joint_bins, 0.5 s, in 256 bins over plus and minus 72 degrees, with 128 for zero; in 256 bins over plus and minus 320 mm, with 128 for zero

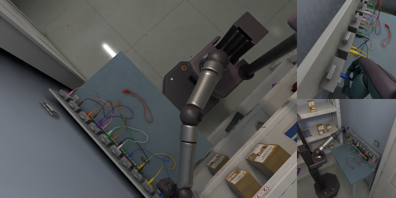R joints -18 73 45 34 116 -78 -32, 726 318 200, 38 40 -83, 0 -90 -44, 0, tips 16 37 105, 18 58 108, 7 45 63, -10 43 56, -22 42 51. Torso joints 746. Base. Camera 571 37 1497, -10 -11 -99, -74 68 0

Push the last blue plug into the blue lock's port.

131 125 128 137 128 130 133 0 126 120 134 126 137 135 128 128 128 128 128 128 128 128 128 128 128 128 128
